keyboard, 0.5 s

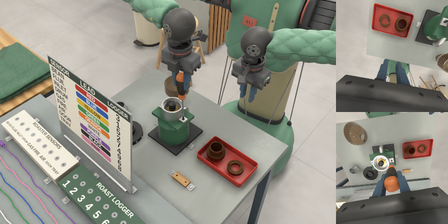R 5 693 777, 0 100 0, 79 0 -61, 29. L 218 767 787, 0 100 0, -73 0 69, 22. Camera 989, -4 72 69, 100 5 0

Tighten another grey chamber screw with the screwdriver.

R> a1 w3 e55 x5
